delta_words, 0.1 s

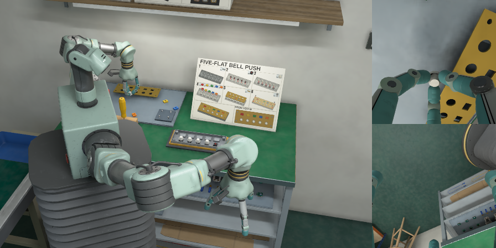R 147 977 872, 0 100 0, -30 0 96, 142, tips 0 -82 147, 71 41 147, -71 41 147. L -289 1198 1882, 1 100 0, -61 0 79, 14, tips 0 16 146, 12 -7 147, -13 -7 147. Base. Camera 1254, 0 60 80, 100 0 0

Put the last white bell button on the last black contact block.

R right 0 tipaway 0 L right 41 up 23 near 37 cw 4 close 14t500498499i496502498m504502498 B500500500
